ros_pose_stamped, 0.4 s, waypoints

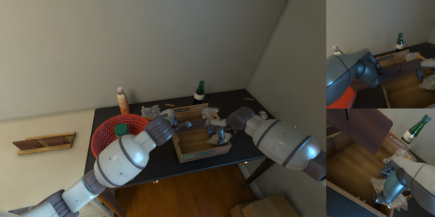R 694 -172 800, -19 -6 -98, 86 47 -20, 64, tips 22 15 153, 30 99 154, 6 100 154. L 626 53 934, 28 -33 -90, -90 -41 -13, 0, tips 21 -46 153, 29 -67 154, 6 -67 154. Base. Head 12 44. Camera 139 17 1528, 70 15 -69, 21 -98 0
right_pose: {position: {x: 0.6944, y: -0.1722, z: 0.8000}, orientation: {x: -0.510, y: -0.854, z: 0.076, w: 0.065}}
right_gripper: {position: 0.0644}
right_thumb: {thumb_x: 0.0216, thumb_y: 0.0149, thumb_z: 0.1531}
right_index: {index_x: 0.0297, index_y: 0.0990, index_z: 0.1543}
right_middle: {middle_x: 0.0060, middle_y: 0.1003, middle_z: 0.1541}
left_pose: {position: {x: 0.6258, y: 0.0525, z: 0.9336}, orientation: {x: 0.811, y: -0.542, z: 0.212, w: 0.062}}
left_gripper: {position: 0.0001}
left_thumb: {thumb_x: 0.0211, thumb_y: -0.0465, thumb_z: 0.1529}
left_index: {index_x: 0.0294, index_y: -0.0669, index_z: 0.1538}
left_middle: {middle_x: 0.0060, middle_y: -0.0671, middle_z: 0.1542}
base: {forward: 0.0000, left: 0.0000, turn_left: 0.000}
head: {pan: 0.211, tilt: 0.768}

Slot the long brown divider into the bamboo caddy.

right_pose: {position: {x: 0.6962, y: -0.1747, z: 0.7997}, orientation: {x: -0.490, y: -0.866, z: 0.077, w: 0.059}}
right_gripper: {position: 0.0342}
right_thumb: {thumb_x: 0.0213, thumb_y: 0.0165, thumb_z: 0.1533}
right_index: {index_x: 0.0297, index_y: 0.0810, index_z: 0.1543}
right_middle: {middle_x: 0.0060, middle_y: 0.0826, middle_z: 0.1542}
left_pose: {position: {x: 0.6262, y: 0.0521, z: 0.9291}, orientation: {x: 0.812, y: -0.541, z: 0.210, w: 0.062}}
left_gripper: {position: 0.0000}
left_thumb: {thumb_x: 0.0230, thumb_y: -0.0673, thumb_z: 0.1450}
left_index: {index_x: 0.0293, index_y: -0.0533, index_z: 0.1488}
left_middle: {middle_x: 0.0059, middle_y: -0.0597, middle_z: 0.1504}
base: {forward: -0.0001, left: 0.0002, turn_left: 0.000}
head: {pan: 0.208, tilt: 0.768}
